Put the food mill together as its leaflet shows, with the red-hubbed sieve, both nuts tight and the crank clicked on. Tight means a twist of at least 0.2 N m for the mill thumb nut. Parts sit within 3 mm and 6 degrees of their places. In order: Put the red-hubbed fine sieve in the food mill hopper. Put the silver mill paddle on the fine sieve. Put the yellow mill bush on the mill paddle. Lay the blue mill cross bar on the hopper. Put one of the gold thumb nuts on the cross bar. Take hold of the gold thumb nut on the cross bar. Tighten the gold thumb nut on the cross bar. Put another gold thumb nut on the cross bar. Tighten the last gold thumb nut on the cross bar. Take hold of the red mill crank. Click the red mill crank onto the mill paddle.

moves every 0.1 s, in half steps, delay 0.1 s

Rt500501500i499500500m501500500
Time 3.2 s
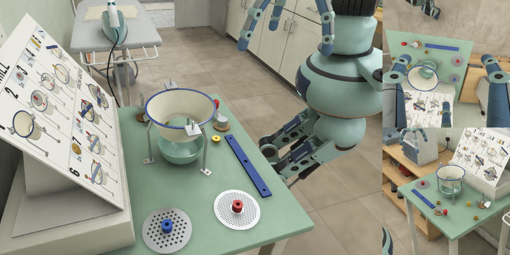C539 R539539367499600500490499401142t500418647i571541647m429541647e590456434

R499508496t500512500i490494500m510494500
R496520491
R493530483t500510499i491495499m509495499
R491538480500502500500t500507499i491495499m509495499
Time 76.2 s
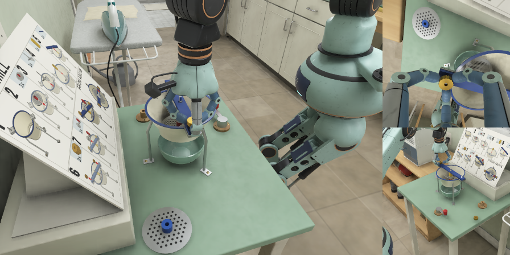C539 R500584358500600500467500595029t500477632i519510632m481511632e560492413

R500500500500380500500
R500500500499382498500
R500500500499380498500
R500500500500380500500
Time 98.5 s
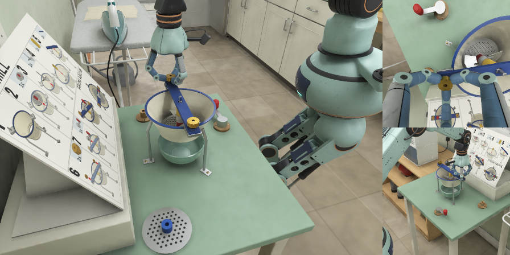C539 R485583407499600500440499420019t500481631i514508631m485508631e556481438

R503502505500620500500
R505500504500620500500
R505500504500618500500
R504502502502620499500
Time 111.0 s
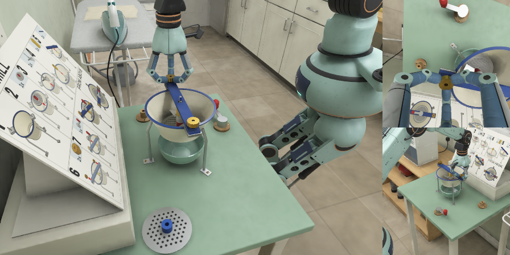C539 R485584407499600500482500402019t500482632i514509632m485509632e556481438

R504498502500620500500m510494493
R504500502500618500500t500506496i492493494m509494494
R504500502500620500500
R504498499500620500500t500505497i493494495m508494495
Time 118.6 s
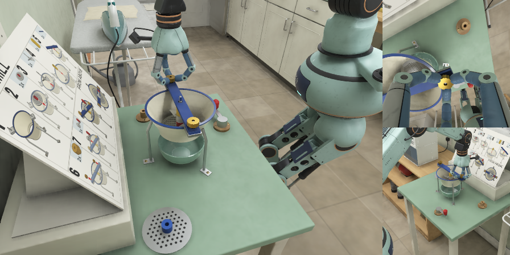C539 R486584407500600500574500567019t500481632i515508631m486509631e556481439

R502498499500484500500t500498500i502501500m498501500
R502500499500426500500t500496500i504502500m496502500
R500500500500394500500t500497499
R500500500500384500500
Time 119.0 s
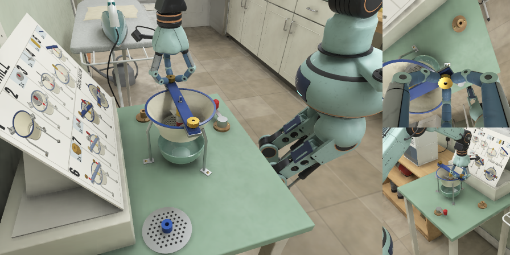C539 R486584407500600500555500584026t500477632i518510632m484510632e556480438

R500500500500380500500i501501500
R500500500500382500500m498501500
R500500500499382498500i501501500
R500500500499380498500
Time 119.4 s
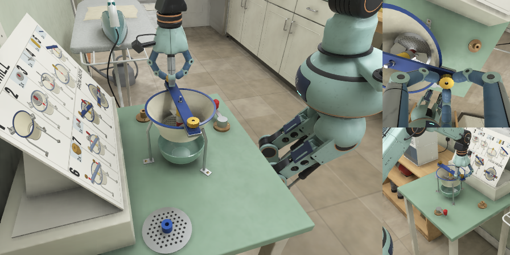C539 R486584407499600500469500595029t500476632i519511632m481511632e556480438

R500500500500380500500
R500500500500382500500t500500501m499500501
R500500500500380500500
R500500500499382498500
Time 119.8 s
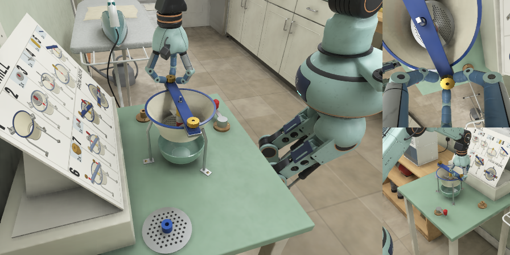C539 R486584407500600500406499535031t500476632i520511632m480512632e556480438

R500500500499384498500
R500502500500382500500
R500502500500380500500
R499500498500380500500
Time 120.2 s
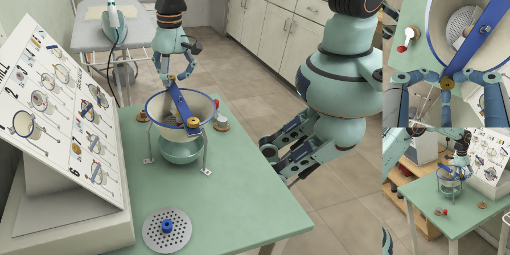C539 R486584407499600500414500450031t500476633i520511632m480512633e556480438

R500500500499382498500
R500500500499382498500
R500500500500380500500
R500500500500382500500
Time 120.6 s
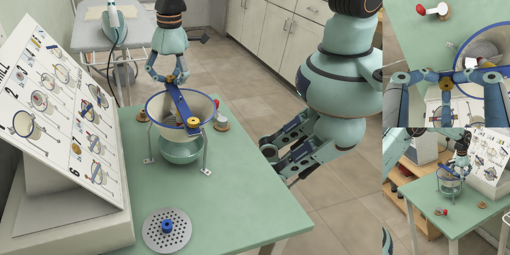C539 R486584407500600500485500401031t500476633i520511632m480512633e556481438

R500500500500382500500
R500500500500380500500
R500500500500382500500
R500500500500382500500
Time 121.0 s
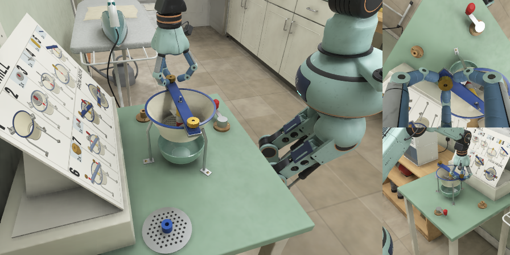C539 R486584407500600500567500426031t500476633i520511632m480512633e556481438

R500500500499380498500t500505500i496498501m504497500
R500500500499382498500
R500500500498408501500t500505500i496498500m505497500
R500500500498456501500t500500499i499500499m501500499
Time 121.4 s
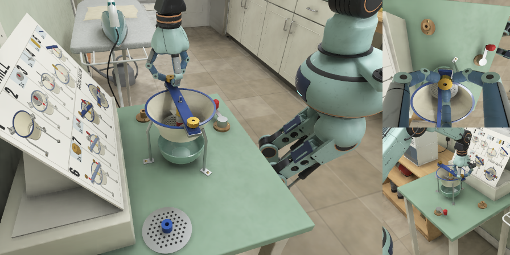C539 R486584407500600500600500504024t500480633i517510633m483510633e556481438

Rt500503497i495497496m505498496
Rt500507495i491495493m509495493
Rt500509494i489494492m511494492
R502498499500522500500t500514491i483490487m516490487
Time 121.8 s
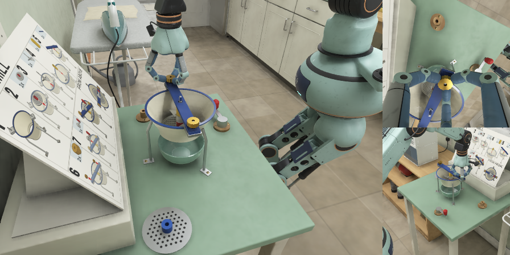C539 R486584407500600500599500515020t500481632i515509631m485509631e556481439

R502498499500560500500t500518487i478487480m522487480
R500498500501588502500t500519487i478487480
R500496500503598501500m521486481
R500496500500600500500
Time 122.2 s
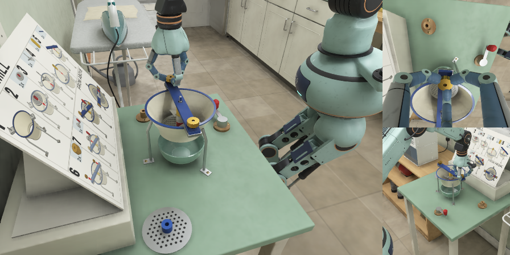C539 R486584407499600500594501467018t500482631i513508630m487509630e556481438

R501496502500598500500m520485481
R501496502500598500500m519485481
R501496502500600500500
R502496503500600500500
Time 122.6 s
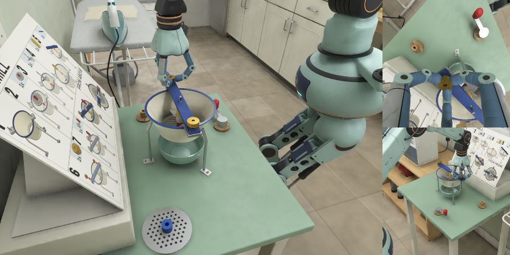C539 R485584407499600500547501412017t500482631i513508630m487509630e556481438

R502496503499598498500
R502496503499598498500
R502496503500600500500
R503496505500598500500
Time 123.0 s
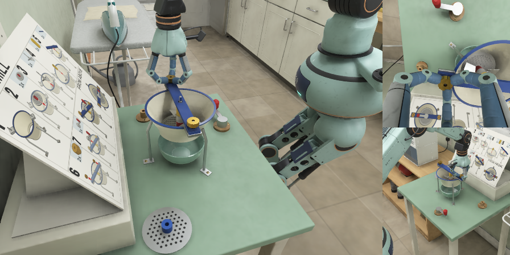C539 R485584407500600500475500403017t500482631i513509630m487509630e555481438

R505496504500600500500
R505496504500598500500m519483481
R505496504500600500500
R505496504500598500500
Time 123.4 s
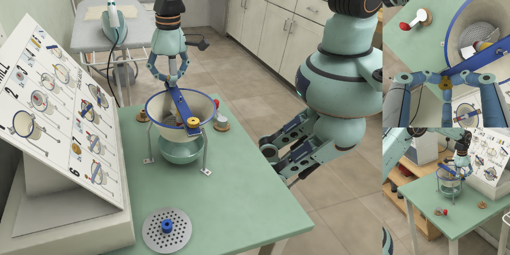C539 R485584407500600500416500446017t500482631i513509630m487510630e555481438

R507496503500598500500
R506496501501590502500
R506496501501572502500
R506496501498562501500
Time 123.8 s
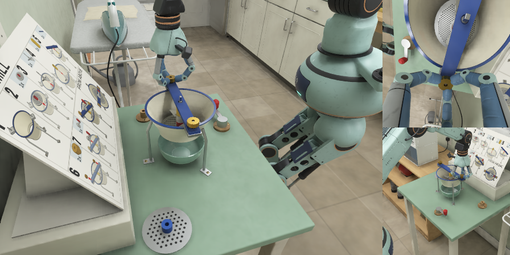C539 R485584407500600501401500511017t500482631i514508630m488510630e555481438

R506496501498556501500t500518486m517482481
R506496501500554500500
R506496498500556500500
R506496498501546502500
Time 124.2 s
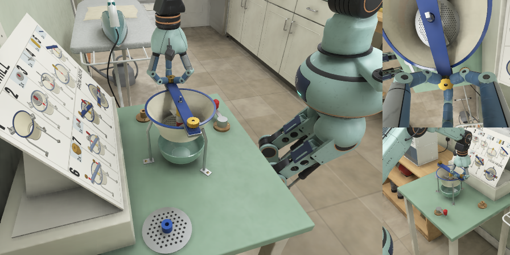C539 R485584407500600500414500551017t500482631i515506630m489511630e555481438

R504496499501532502500i477490480m515479481
R504496499500522500500
R504496499500520500500t500518486m513477482
R504496499501520502500
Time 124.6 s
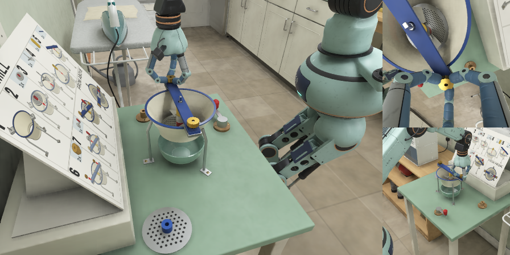C539 R485584407500600500428500569018t500482631i516505630m491512630e555481439

R503496498501520502500i475492480m512477481
R502500499500498500500
hold
Ri475493481m512476481
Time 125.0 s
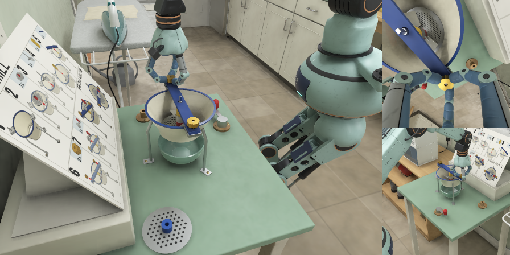C539 R485584407500600500431500572017t500482631i516506630m490512630e555481439

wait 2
Rt500516488i479493484m513480482
R503498501500500500500t500507495i490497494m507492494
Rt500499500i500499500m500500501
R502494499i500499500m499500500
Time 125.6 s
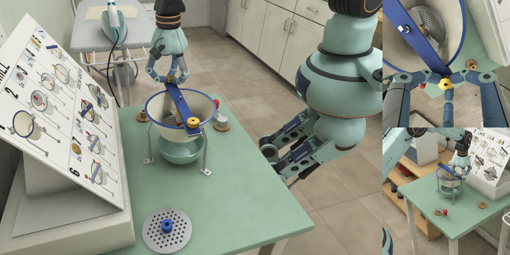C539 R485584407500600499430500572019t500481631i517506631m491513630e555481439

R502478499t500498500i501501500m497500500
R507464500500498500500t500496499i502502499m494501499
R531460506500482500500t500486501i511509500m484505500
R556470510500462500500t500489501i510508501m484504501
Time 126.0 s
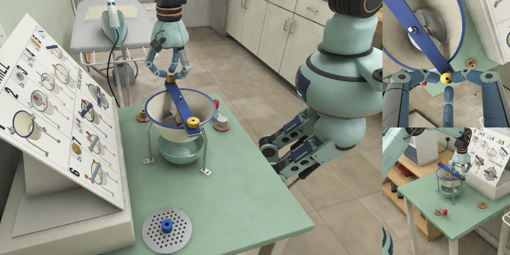C539 R488578408500600499427500568030t500475631i520509631m484514631e559477440

R576490516500442500500t500493501m489502501
R585514517500430500500m496500501
R583528518502424499500i501501501
R576536516502424499500i500501501
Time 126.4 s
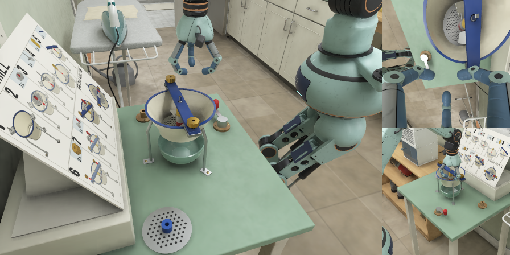C539 R505580411499600500403499525048t500468632i528515632m473517632e568467443

R572544514501424497500
R565550514499424498500m499500500
R557560512499422498500
R548572511500424500500
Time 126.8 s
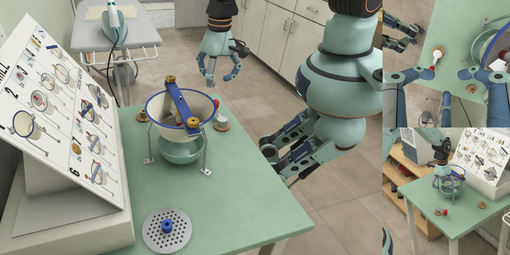C539 R519591414500600500405500468048t500468632i528516633m472516632e571465443

R537584508500428500500
R528590505500436500500
R517584503500456500500
R508574502500478500500
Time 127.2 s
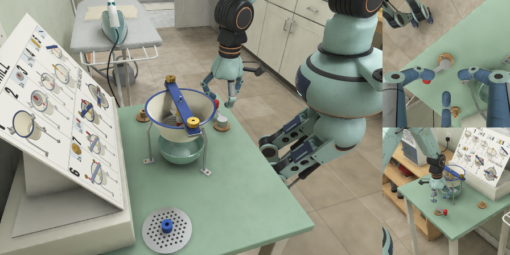C539 R526609415500600500429500430049t500468632i528516633m472516632e563472439

R503560501500492500500
R500544500
R500524500
hold
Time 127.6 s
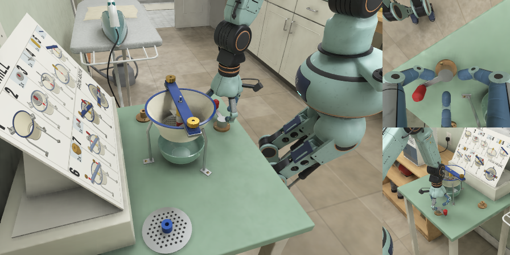C539 R526619415500600500432500427049t500468632i528516633m472516632e558479436

hold
R499508503t500500501m501499500
R499520503t500505499i493496497m507496497
R498524501t500502500i498499500m502499500
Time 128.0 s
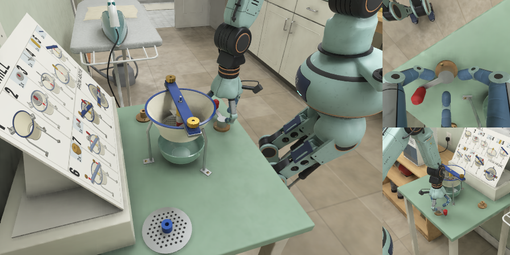C539 R526621416500600500431500427046t500469633i527515632m474515632e557480436

R500524500t500507497i491495495m509495496
R500522500t500499500i502501501m498501501
R500520500m498501502
R500516500
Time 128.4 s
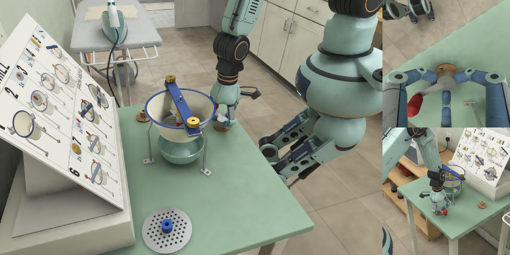C539 R526626416500600500431500427040t500471632i524514631m476514631e554484435

R500512500t500506501i496498501m504498501
R500508500500502500500t500503500i498499499m502499499
Rt500509497i489494495m511494495
Rt500504500i496498500m504497500
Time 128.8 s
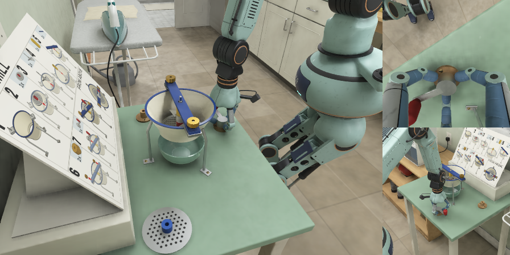C539 R526628416500600500431500428033t500475632i521512631m479513631e554485434

Ri500500502m499500501
Rt500501499i495497498m505497497
R500500500t500509494i484491489m516491489
Rt500515489i477487480m524486481
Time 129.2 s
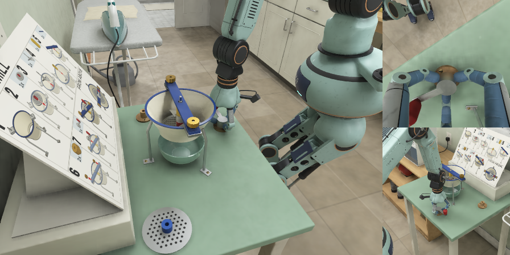C539 R526628416500600500431500428029t500478631i520511631m480511631e554485434

Rt500516490
R500490500i477488482
R500472500t500515491
R500452500
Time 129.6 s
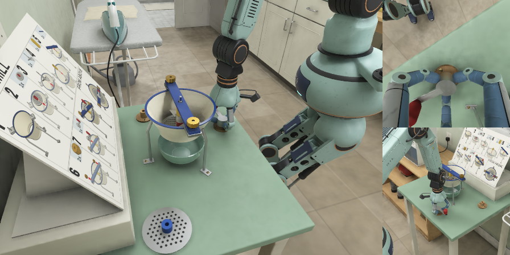C539 R526625416500600500431500428029t500478631i520510631m481511631e555483435

R500434500t500515490
R500416500
R499398498
R494388495
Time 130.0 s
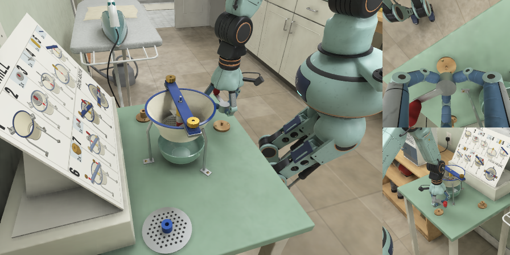C539 R526608415499600500431499428029t500478631i520510631m481511631e564471440

R487384487
R470396470
R448416448
R431436431501498497500i476489481
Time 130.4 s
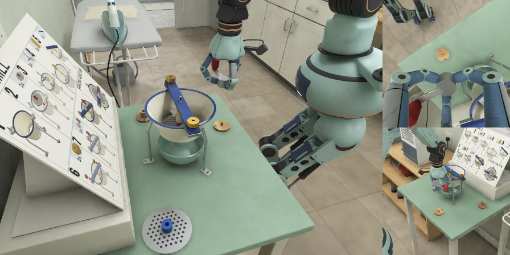C539 R519585409499600500431500428029t500478631i520510631m481511631e573463442

R421450421
R421456421
R424458424
R431470431
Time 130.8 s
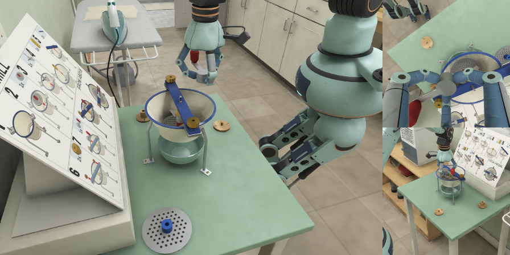C539 R503575392501600500431501427029t500478631i520510631m481511631e566472434

R439486440499498503500
R455504456
R475522474
R490526490
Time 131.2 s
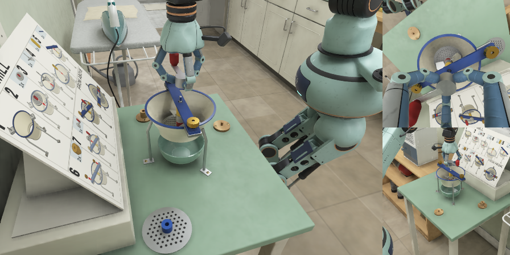C539 R493575383501600501432501427029t500478631i520510631m481511631e560481428

R496514498
hold
hold
hold
hold
